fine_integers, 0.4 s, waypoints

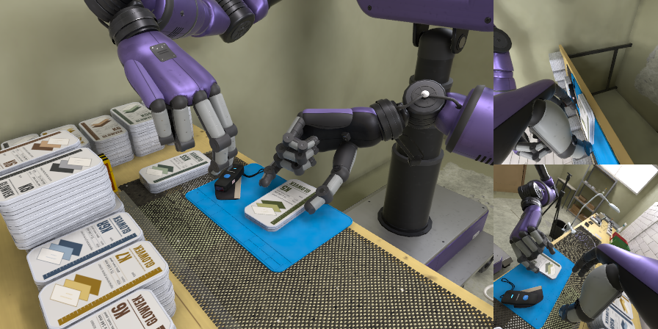R 876 -4 925, -3 1 -100, -11 99 2, 107, tips 27 15 218, 41 148 219, 11 149 219, -17 70 116, -37 68 105. L 715 90 803, 88 8 -47, -9 100 -1, 73, tips 27 -14 218, 27 -150 220, 11 -76 130, -18 -70 116, -37 -68 104. Camera 1185 604 1288, -49 -70 -51, -80 60 -6
87583,-424,92477,1699,-31034,-252,10688,2671,1536,21781,4145,14817,21945,1068,14870,21926,-1700,7027,11618,-3688,6837,10464,71515,9035,80339,-963,20637,496,7288,2669,-1382,21782,2654,-14967,21956,1084,-7613,13036,-1791,-6992,11572,-3732,-6805,10418

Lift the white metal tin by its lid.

87601,-429,92489,1698,-31035,-250,10720,2674,1524,21779,4142,14758,21949,1067,14889,21930,-1712,7103,11586,-3641,6843,10484,71370,9109,77828,-943,20599,485,7277,2670,-1390,21784,2655,-14979,21957,1086,-7612,13047,-1811,-7005,11590,-3687,-6797,10445
